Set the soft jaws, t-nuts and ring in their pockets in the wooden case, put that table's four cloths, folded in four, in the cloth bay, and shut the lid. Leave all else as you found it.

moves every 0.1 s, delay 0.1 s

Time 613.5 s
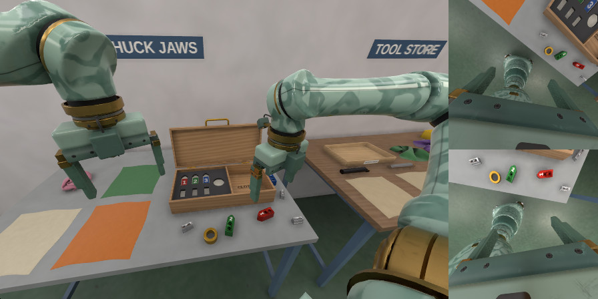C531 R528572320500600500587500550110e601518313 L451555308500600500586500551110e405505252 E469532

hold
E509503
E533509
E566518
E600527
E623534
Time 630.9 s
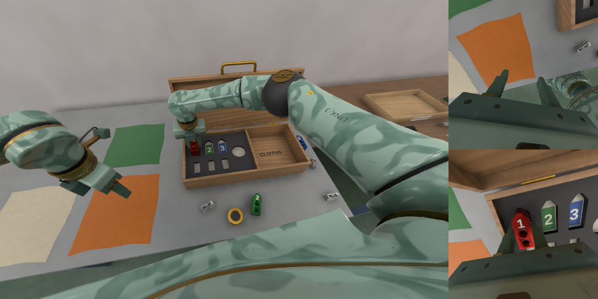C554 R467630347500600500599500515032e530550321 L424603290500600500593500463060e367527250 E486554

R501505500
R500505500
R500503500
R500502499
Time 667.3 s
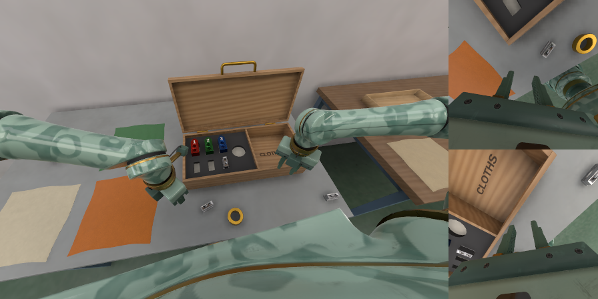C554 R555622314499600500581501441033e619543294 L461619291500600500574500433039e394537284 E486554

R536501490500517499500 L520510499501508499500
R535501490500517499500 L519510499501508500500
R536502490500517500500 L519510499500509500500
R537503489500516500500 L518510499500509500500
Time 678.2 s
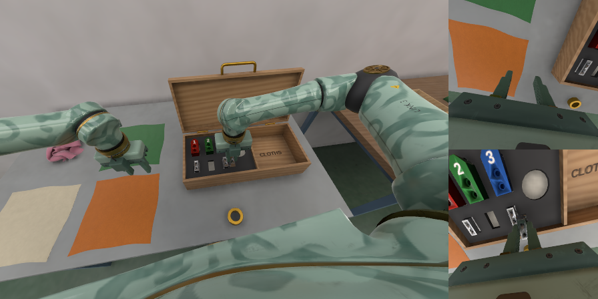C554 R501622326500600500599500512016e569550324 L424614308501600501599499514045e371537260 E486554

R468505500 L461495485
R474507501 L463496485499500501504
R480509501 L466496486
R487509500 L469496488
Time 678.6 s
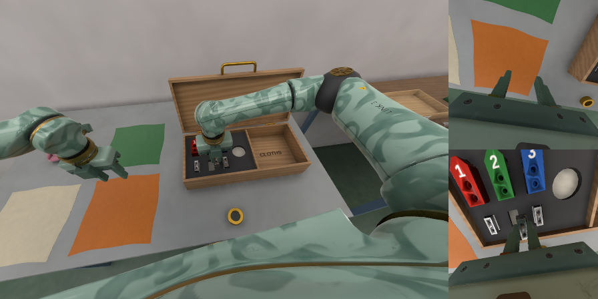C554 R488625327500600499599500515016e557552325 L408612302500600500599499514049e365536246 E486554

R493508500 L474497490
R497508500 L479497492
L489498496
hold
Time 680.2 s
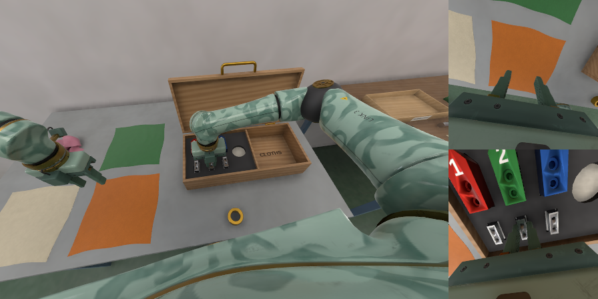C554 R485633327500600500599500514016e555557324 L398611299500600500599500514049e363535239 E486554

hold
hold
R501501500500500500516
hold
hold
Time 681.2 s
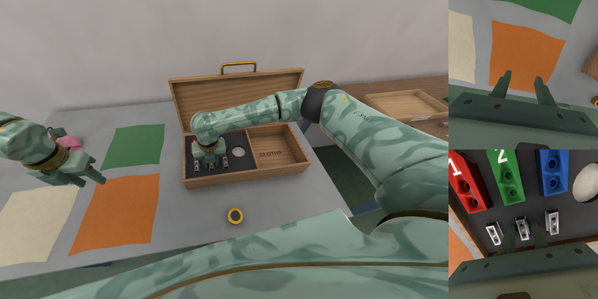C554 R485633327500600500599500514032e555557324 L398611299500600500599500514049e363535239 E486554

R501483497
R502482494500499500507
R505482488500495500500
R509485481500491500509
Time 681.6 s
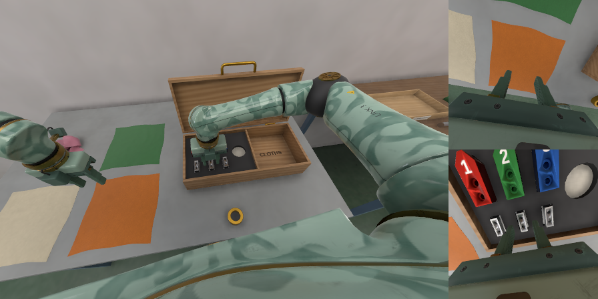C554 R486625324500600500599500517039e557552325 L398611299500600500599500514049e363535239 E486554

R513490475500487499500
R515494471500485499508
R516499469499484500500
R517502469499483500507
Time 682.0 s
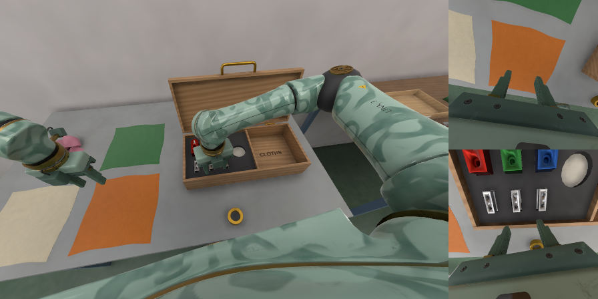C554 R492623313500600501593500537055e561550325 L398611299500600500599500514049e363535239 E486554

R518504469499483500500
R518505470500483499508
R518506470500484499500
R517506471500484500508e508509498
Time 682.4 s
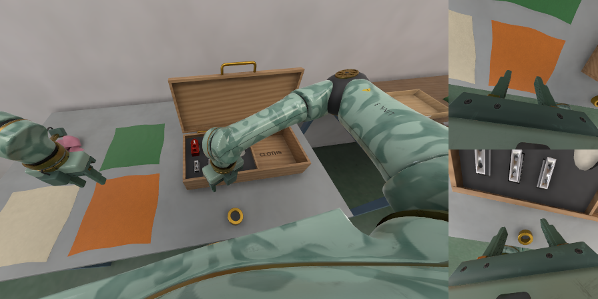C554 R499625300500600501581500558070e565552324 L398611299500600500599500514049e363535239 E486554

R516507471499483500500e507513497
R515509473499485500500
R513513477500488500500
R511516480500491500500
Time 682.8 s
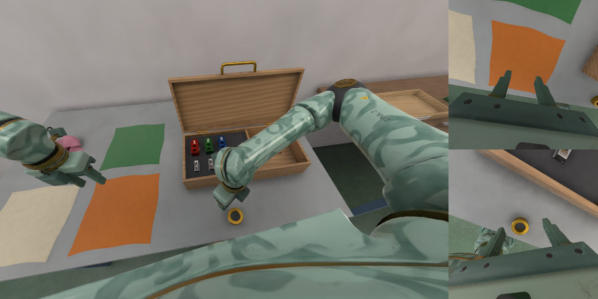C554 R504628290499600500568500573078e567556323 L398611299500600500599500514049e363535239 E486554

R508517483500494500500
R507518486500495499500
R506516489
R504512492500498500500
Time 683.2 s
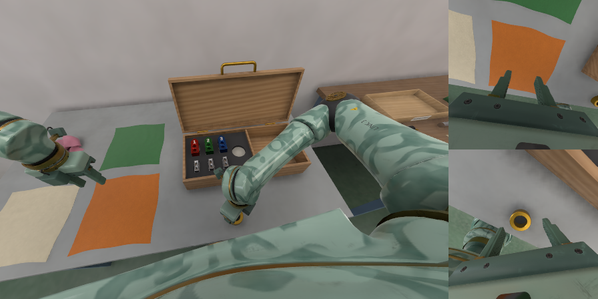C554 R507635284500600500561499579078e567563321 L398611299500600500599500514049e363535239 E486554

R502507495
hold
hold
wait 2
R500506499
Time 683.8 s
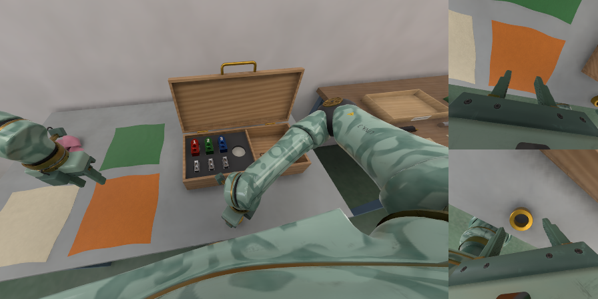C554 R508638282500600500560500580078e567566320 L398611299500600500599500514049e363535239 E486554

R499512498499499500496
R498515498
R498515499
R499514499
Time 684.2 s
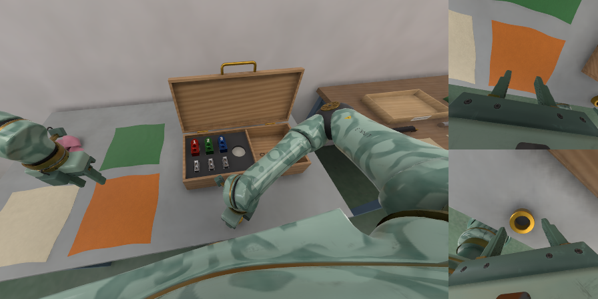C554 R508642281500600499559500580074e567569319 L398611299500600500599500514049e363535239 E486554

R500513499
hold
R500502500
hold
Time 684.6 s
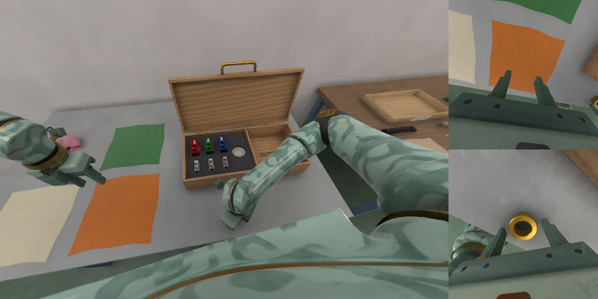C554 R507647281500600499559500580074e567572318 L398611299500600500599500514049e363535239 E486554

hold
R500500499500500500460
R500500499500500500460
R500500500500500500460
R500500500500500500490
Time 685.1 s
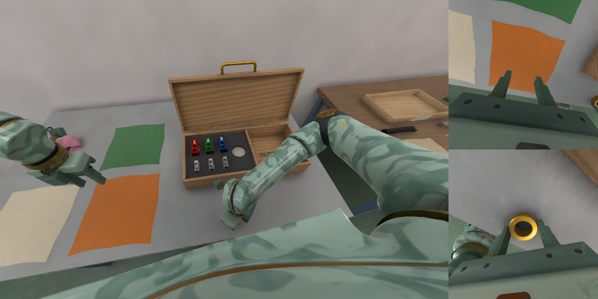C554 R507647281500600499559500580056e567572318 L398611299500600500599500514049e363535239 E486554

R500500500500500500490
R500500500500500500490
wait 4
R501493501
R501486501
R500480502
R500477504501501500500
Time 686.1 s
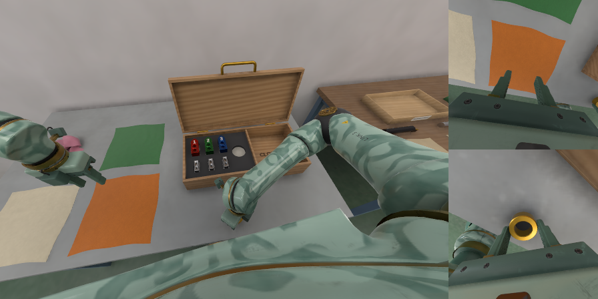C554 R508644282500600499559500580055e567569319 L398611299500600500599500514049e363535239 E486554

R501474508
R501472513
R501471521
R502472527
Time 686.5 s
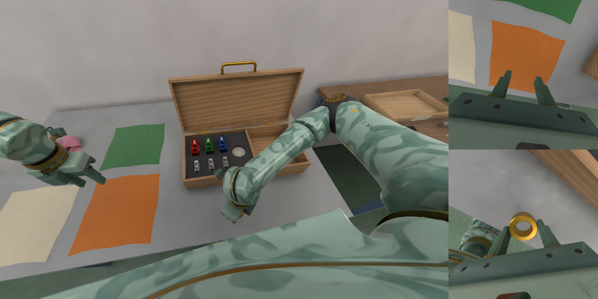C554 R508633286500600500560500580055e570559322 L398611299500600500599500514049e363535239 E486554

R503476534
R503480539
R503485542
R503490543
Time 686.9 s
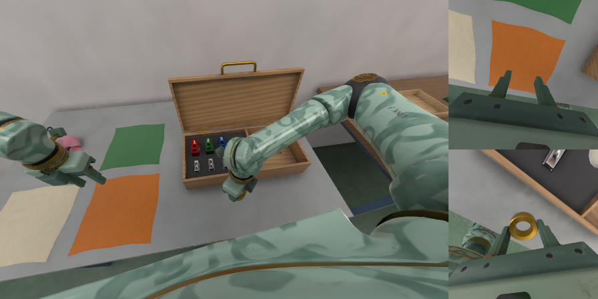C554 R509624301500600500560500580055e577550322 L398611299500600500599500514049e363535239 E486554

R504495544
R505497545
R504497546501500501500e508501497
R504498545
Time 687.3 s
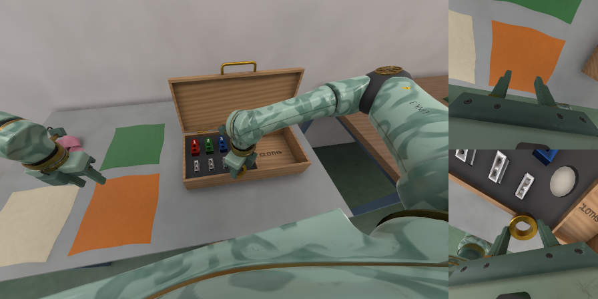C554 R511622320500600499560500580055e582549321 L398611299500600500599500514049e363535239 E486554

R504500544
R504502540
R504505533
R503507525
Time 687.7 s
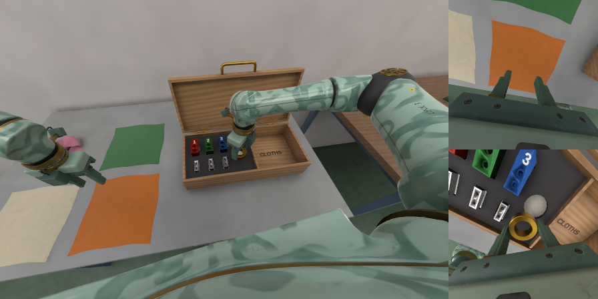C554 R513623338499600500560501580055e582550321 L398611299500600500599500514049e363535239 E486554

R501509517
R500510509
R500510504
R500508501
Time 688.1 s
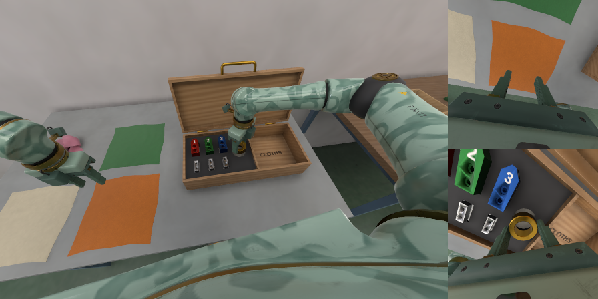C554 R514626344499600500560500580055e581552321 L398611299500600500599500514049e363535239 E486554

R500504500
hold
hold
R500500498
R500501498
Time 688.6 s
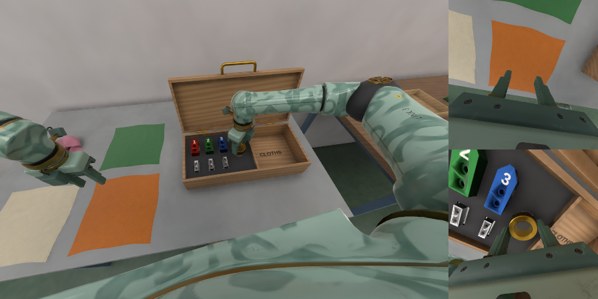C554 R514629344499600500560500580055e580554321 L398611299500600500599500514049e363535239 E486554

R501503499
R501504499
R500505499
R500505500
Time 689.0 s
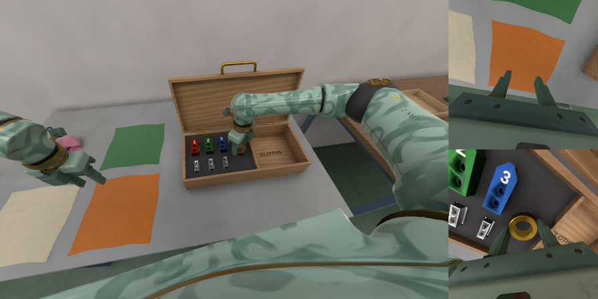C554 R514631344499600500560500580055e580555320 L398611299500600500599500514049e363535239 E486554

R500504500
R500503499
R500501499
hold
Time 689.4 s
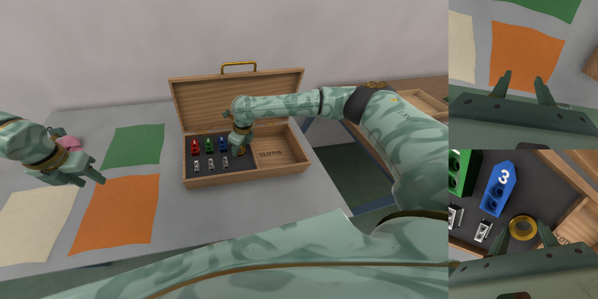C554 R514633344499600500560500580055e580556320 L398611299500600500599500514049e363535239 E486554

R500499500
hold
R500500500500500500513
hold
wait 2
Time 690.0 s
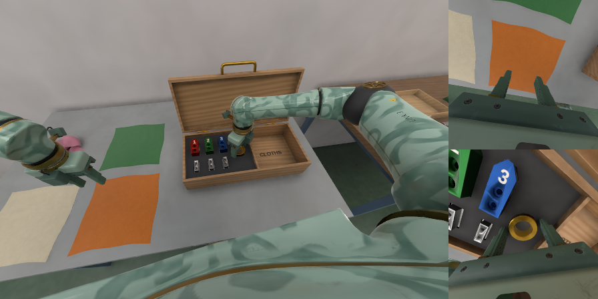C554 R514633344499600500560500580068e579556320 L398611299500600500599500514049e363535239 E486554

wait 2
R500495499 L502500499501497500500
R500491499 L505501498500494500500
R501487499 L508502496500490500500
R501486499 L511503495500487500500
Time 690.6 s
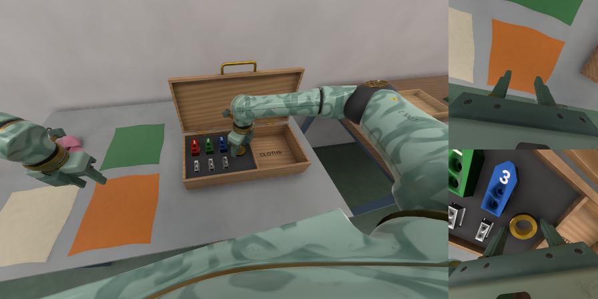C554 R514631344499600500560500580068e580555321 L399611298500600500598500520049e363536239 E486554

R499484498 L513504495500485500500
R498485495500499499500 L514505495500484500500
R495487492500496499500 L514505494500483500500
R493490487500492500500 L514505494500483500500
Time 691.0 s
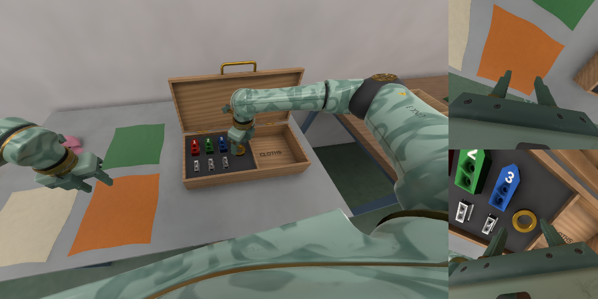C554 R514625343500600500560500580068e581552321 L403613296500600500592500538049e363537240 E486554

R491492483500490500500 L514505494500483500500
R489494481500489500500 L515504494500484500500
R488496480500489500500 L514505494500484500500
R488497480500489500497 L514505494501483500500
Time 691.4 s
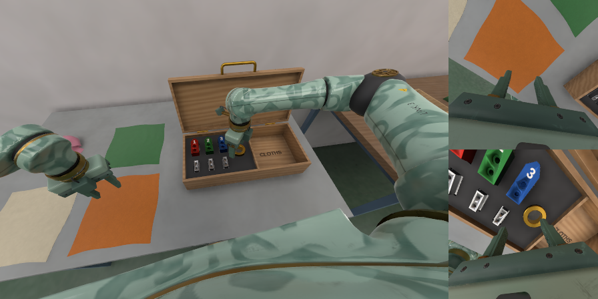C554 R509622336500600501547500588068e578550322 L410615294499600500578501562049e364540243 E486554

R489499479500489500500 L514505494501483499500
R489500478500489500497 L515504494500483499500
R489501477499489500500 L515505494500483500500
R489502479499490500500 L514505494500483500500
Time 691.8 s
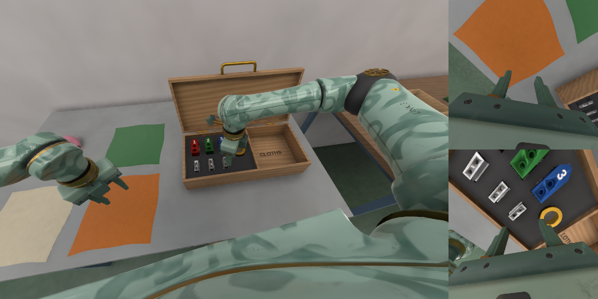C554 R504621327500600501532499595063e575551323 L416617291500600500561500580049e365542246 E486554

R489503478500490500500 L514505494500483500500
R490502478500489500495 L514504494500483500500
R490502477500489500500 L515504494500483500500
R490502478500489500500 L515505494500484500500
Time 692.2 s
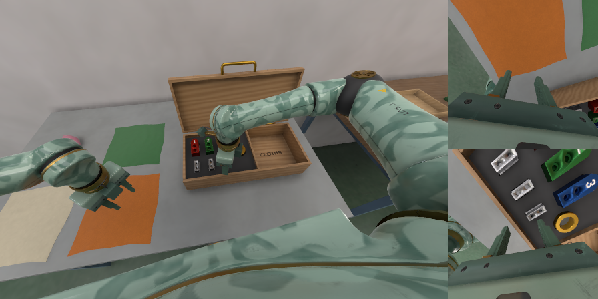C554 R499622318500600500517500599058e570552324 L422619289499600500539500592049e366545249 E486554

R489503478500489500500 L514505495500484500500
R489502478500489500495 L514505494500483499500
R490502478500490500500 L514505494500483499500
R490502478500489500500 L515505494500483500500
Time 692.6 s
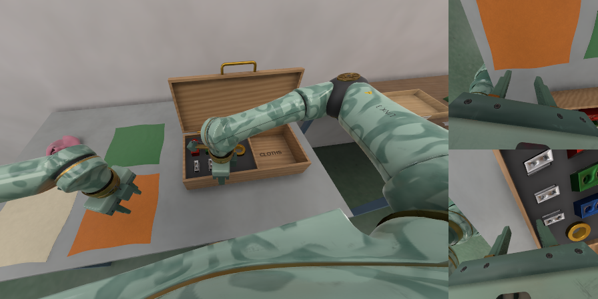C554 R495624309500600501501499600053e563554324 L428622286500600500515500599049e368549252 E486554

R490502479499489500500 L515505494500483500500
R490502479499490500496 L514504494500484500500
R491502480500490500500 L513504494500485500500
R492502483500491500500 L511504495500486500500
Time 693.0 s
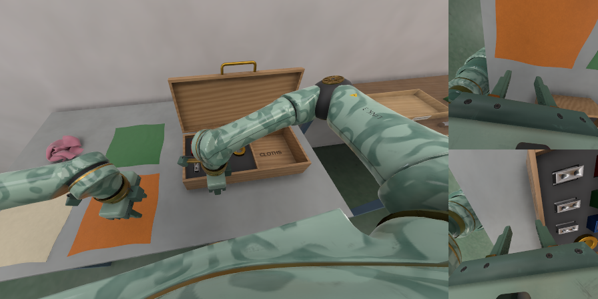C554 R490625300500600500486500599049e556556324 L434624284499600499491500600049e370553255 E486554

R493501486500493500500 L509503496500489500500
R495501489500495500500 L507502498500493500500
R497500493 L504501498500496500500
R499500497
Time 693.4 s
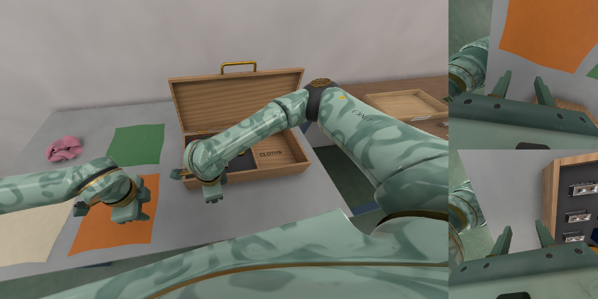C554 R488625295500600500477500597049e553556324 L437625283499600499477501597049e372555257 E486554

hold
hold
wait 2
B501505499
B503514497
